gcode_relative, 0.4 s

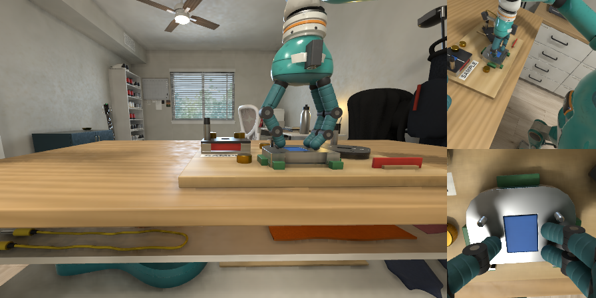R 486 -44 55, 0 0 -100, 20 -98 0, 35, tips 0 -27 145, 12 26 147, -12 26 147. L 299 268 323, 29 -84 -46, -86 -44 27, 126, tips 0 75 145, 12 -74 147, -12 -74 147. Base. Camera 179 18 87, 97 19 -17, 19 -98 0

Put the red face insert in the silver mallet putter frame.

T1 G91 G1 X-0.5 Y-2.8 Z16.6 A2.4 B-3.9 C-1.6 S35.8
